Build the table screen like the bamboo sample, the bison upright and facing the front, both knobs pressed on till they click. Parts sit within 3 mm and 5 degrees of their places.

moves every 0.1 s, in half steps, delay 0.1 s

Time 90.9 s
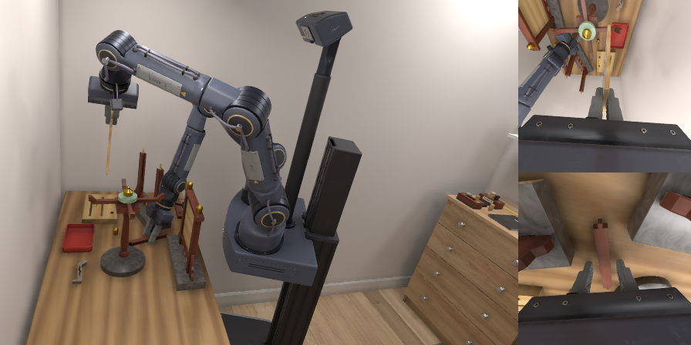C523 R438703529474594479564500423038e472572555 L416583483481586547405497468005e503549446

R505462504507500492500
R502468503512500486500
R500478500519500478500
R499486498521500474500
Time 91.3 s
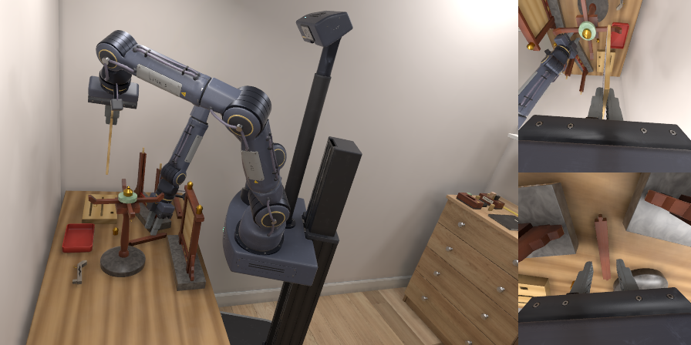C523 R438695529479596483564500423038e473567561 L416583483481586547405496468005e503549446

R499492498521500474500
R500494500516500478500
R503496500511500484500
R501496502507500492500
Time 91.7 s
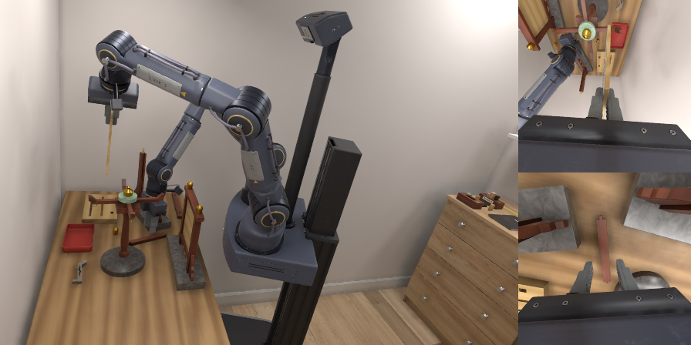C523 R438693528498600498564500423038e469571565 L415583483481586547405496468005e503549446

hold
hold
hold
R503506500
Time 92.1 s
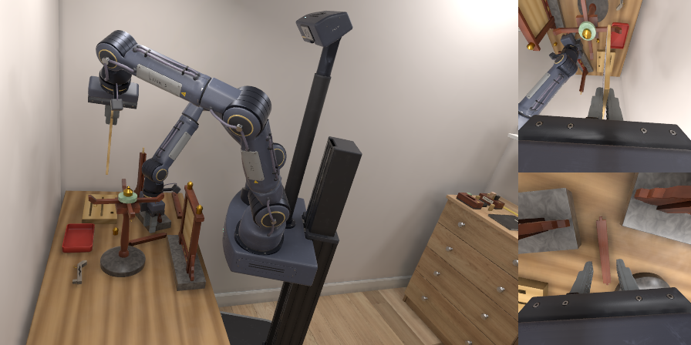C523 R438693528500600500564500423038e469572564 L416583483481586547405496468005e503549446

R501516502
R500528500
R498538501
R501540502
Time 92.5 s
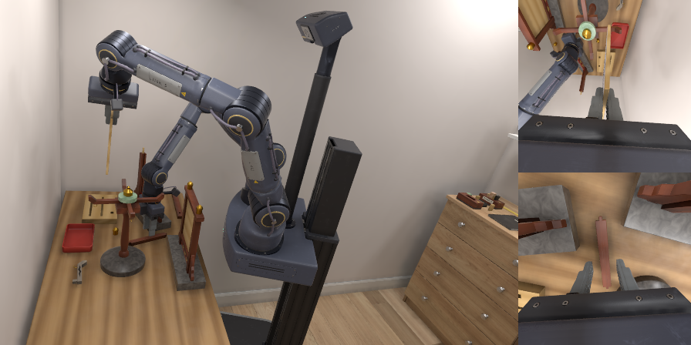C523 R437697528500600500564500423038e468574563 L416583483481586547405496468005e503549446

R501536502500500500500
R503526500
R501514502
hold
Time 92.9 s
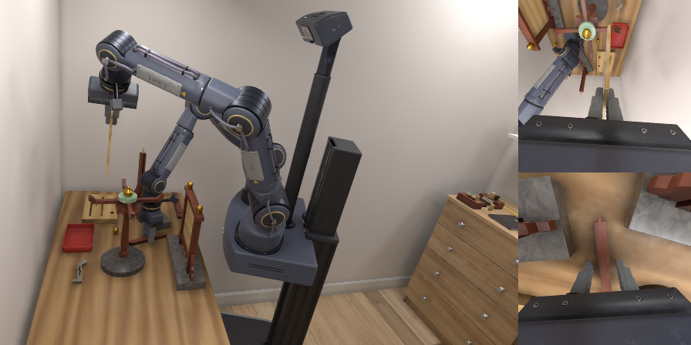C523 R437704528500600500564500423038e465579561 L415583483481586547405496468005e503549446

hold
R503498500500500500462
hold
hold
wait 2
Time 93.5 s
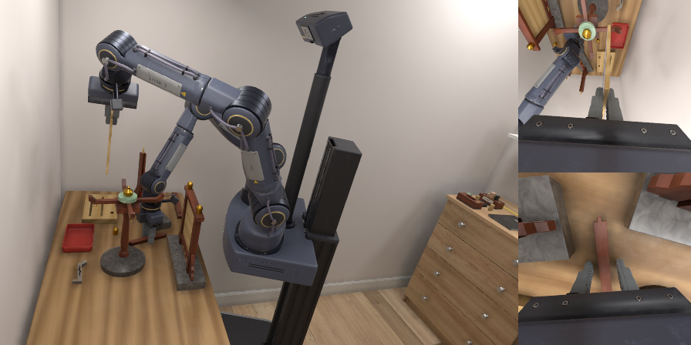C523 R437704528500600500564500423035e465580560 L416583483481586547405496468005e503549446

hold
hold
hold
R501492502e497500510
R501482502
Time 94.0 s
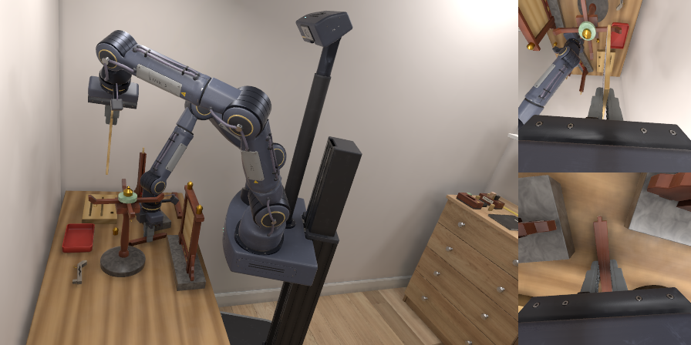C523 R437704528500600500564500423017e465580560 L416583483481586547405496468005e503549446

R500464503498506504500
R498446504495512506500
R495428506491522512500
R492416509489532516500
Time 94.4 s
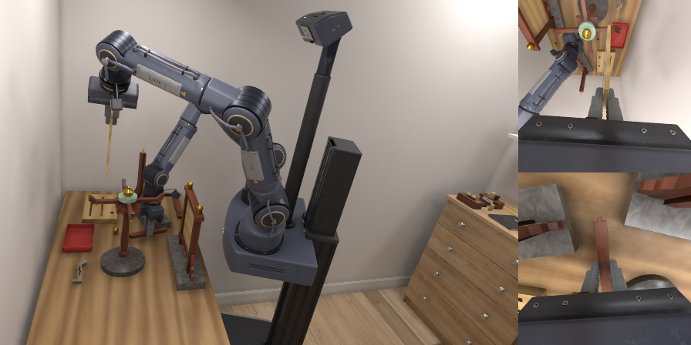C523 R437694529495600497557500418017e469571564 L416583483481586547405497468005e503549446

R489406511486540518500
R487404513485544517500
R485400517484546515500
R485400519486546511500
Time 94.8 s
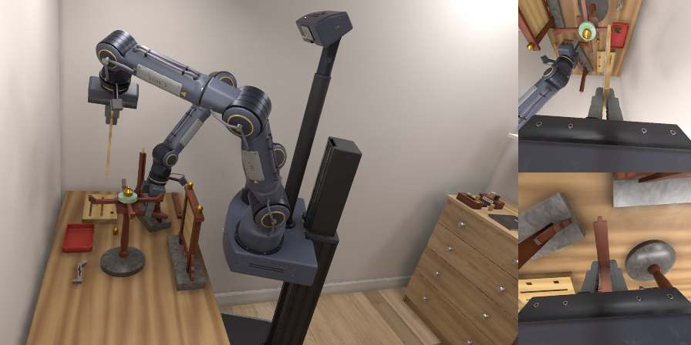C523 R434675531481598490530496405017e482557569 L416583483481586547405497468005e503549446

R484396525486550508500
R483398528488550504500
R484400535490548500500
R482402542490550497500
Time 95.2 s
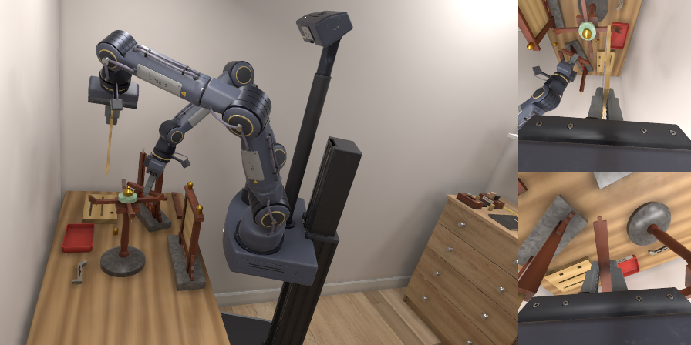C523 R430653536474596489496488401017e495547576 L416583483481586547405496468005e503549446

R480406553491550492500
R481416560494550489500
R482430569496548485500
R486442577498548484500
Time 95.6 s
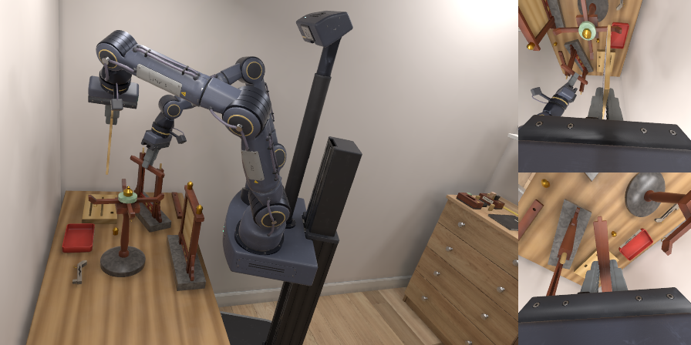C523 R426638547477597493464484408017e501544581 L416583483481586547405496468005e503549446

R488460587500546480500
R492476592502546476500
R496498584502540476500
R498512572501534479500
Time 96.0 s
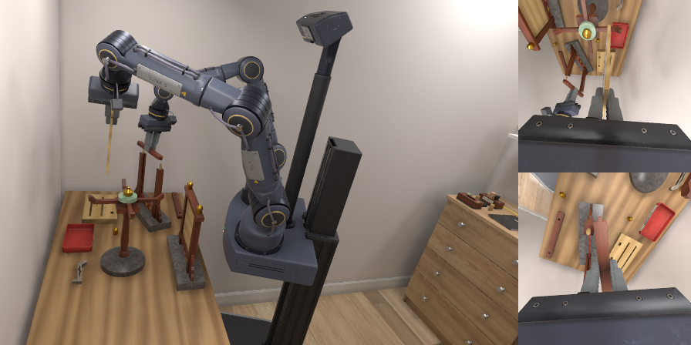C523 R424630564490600498434492425017e501544584 L416583483481586547405496468005e503549446

R502524552501524484500
R502528532503514490500
R503522513502506496500
R502514506
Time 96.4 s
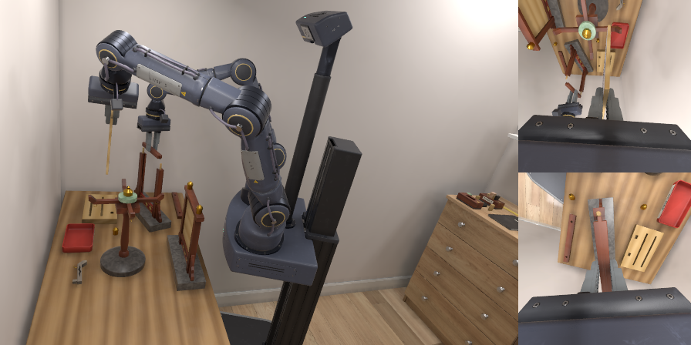C523 R423636573500600500423500436017e495547584 L416583483481586547405496468005e503549446

R503506500
hold
hold
hold
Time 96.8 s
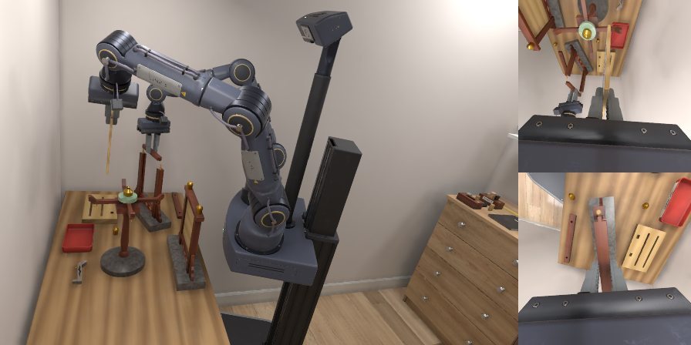C523 R423637573500600500423500436017e495547584 L416583483481586547405496468005e503549446

hold
R504500502
R504502502
R505504504498502501500
R505506504
R504506502
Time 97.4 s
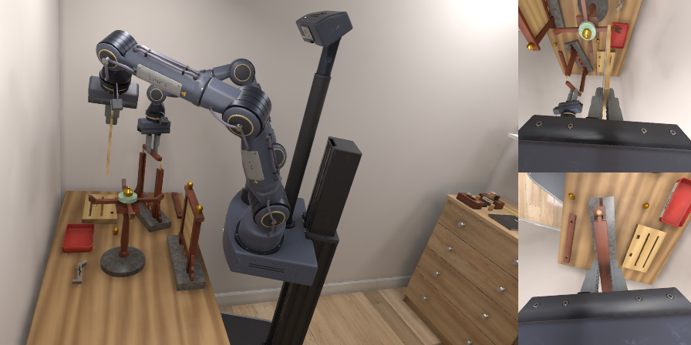C523 R424638574500600500422500437017e495547585 L416583483481586547405496468005e503549446

R503504500
R503506500
R501506502
R501508502
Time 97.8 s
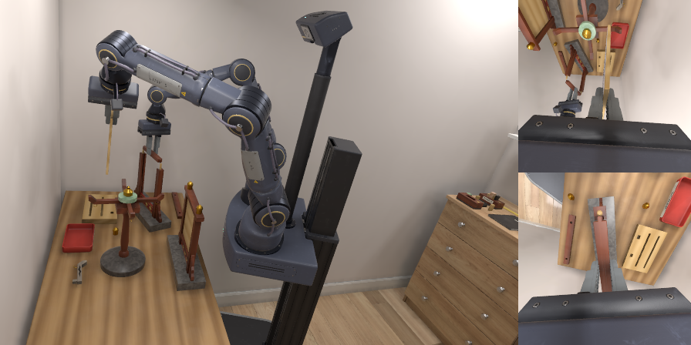C523 R424639574500600499422499437017e494547585 L416583483481586547405496468005e503549446

R503508500
R503510500
R503510500
R501510502
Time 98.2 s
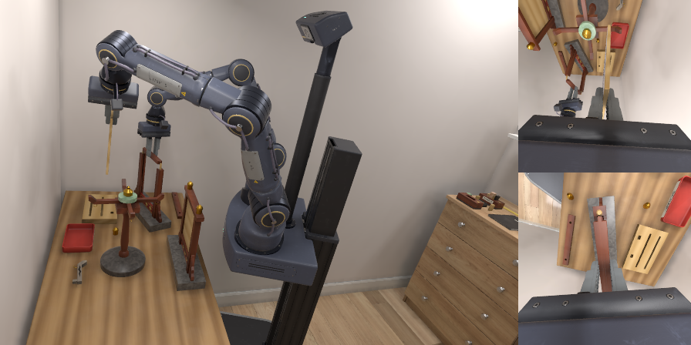C523 R424641574500600499422499437017e494548584 L416583483481586547405496468005e503549446

R503510500
R503510500
R503510500
R501510502
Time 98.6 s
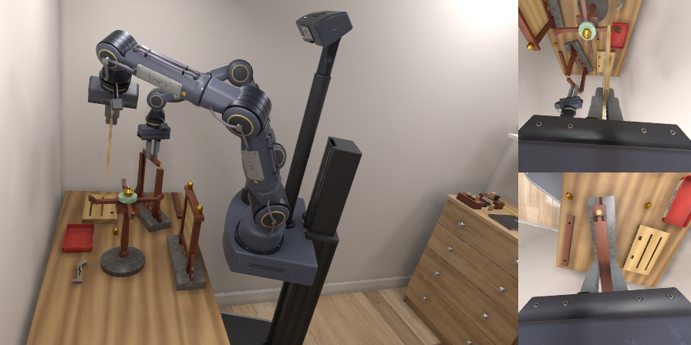C523 R424644574500600499422500437017e493548584 L416583483481586547405496468005e503549446

R501510502
R501508502
R501498502
hold
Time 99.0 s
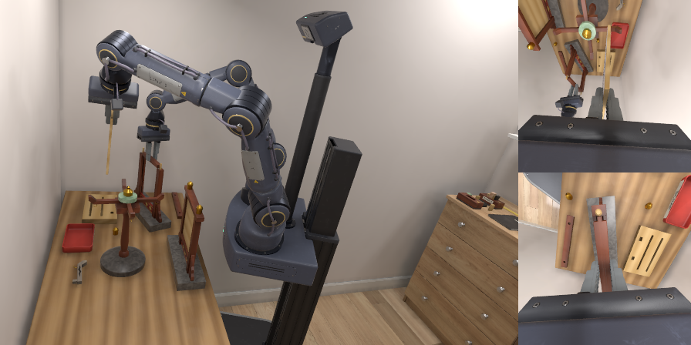C523 R424645574501600499422500437017e492549584 L416583483481586547405496468005e503549446

hold
hold
hold
hold
hold
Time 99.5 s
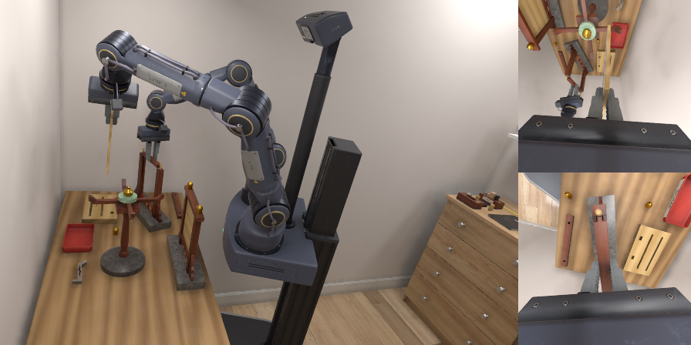C523 R424645574500600499422499437017e492549584 L416583483481586547405496468005e503549446

R503500500
R504504502
R504508502
R501498502
hold
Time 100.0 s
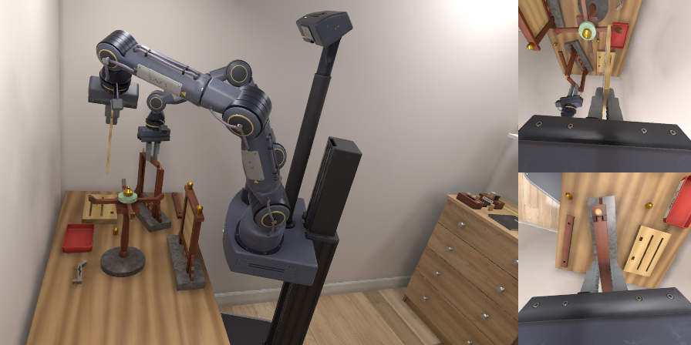C523 R424645574500600499422499437017e492549584 L416583483481586547405496468005e503549446

hold
hold
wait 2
R504494502
R504490502
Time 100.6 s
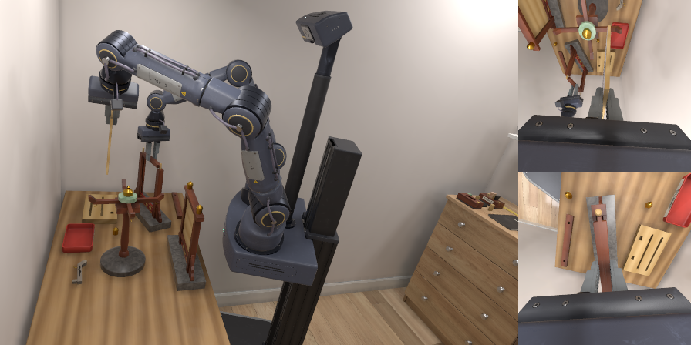C523 R424645574500600499422499437017e492549584 L416583483481586547405496468005e503549446

R503486500
R500482500502500499500
R501480502
R503480500
